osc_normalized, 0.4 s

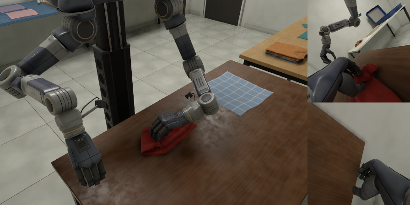R 465 -382 252, 0 0 -100, 100 0 0, 28, tips 15 25 124, 21 69 125, 4 68 125, -12 69 122, -28 71 109. L 380 -79 167, -18 -43 -88, 34 81 -47, 24, tips 15 -27 125, 21 -66 126, 4 -67 125, -13 -65 122, -29 -66 110. Base. Camera 927 -499 835, -65 47 -59, 60 80 -1

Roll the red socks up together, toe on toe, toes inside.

[0.000, 0.000, 0.000, 0.000, 0.000, 0.000, 0.41, 0.000, 0.000, 0.000, 0.000, 0.000, 0.000, 0.000, 0.000, 0.000, 0.000, 0.000, 0.000, 0.000, 0.000, 0.000, 0.029, 0.074, 0.130, 0.365, -0.149, -0.011, 0.46, 0.000, 0.000, 0.000, 0.001, 0.008, -0.006, 0.000, 0.000, 0.000, 0.000, 0.000, 0.000, 0.004, -0.016, -0.002, 0.000, 0.000, 0.000]
